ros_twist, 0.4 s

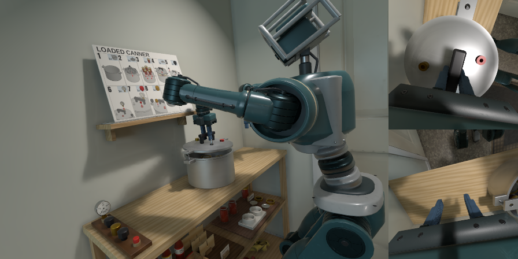R 397 -271 234, -1 -1 -100, 0 100 -1, 50. L 469 34 223, 5 -14 -99, -100 0 -5, 24. Base. Camera -151 789 397, 68 -73 -13, -74 -67 -12

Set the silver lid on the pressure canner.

right_twist: {linear: {x: 0.000, y: 0.000, z: 0.000}, angular: {x: 0.00, y: 0.00, z: 0.00}}
right_gripper: {position: 0.050}
left_twist: {linear: {x: 0.005, y: -0.014, z: -0.006}, angular: {x: -0.02, y: -0.01, z: -0.02}}
left_gripper: {position: 0.000}
cmd_vel: {linear: {x: 0.000, y: 0.000}, angular: {z: 0.000}}
